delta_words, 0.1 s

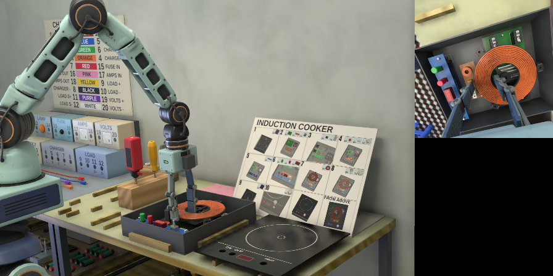R -105 551 1599, 1 100 0, 69 -1 73, 56. Base. Camera 613, -1 21 98, 100 7 0

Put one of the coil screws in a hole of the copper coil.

R up 24 away 14 tipaway 0
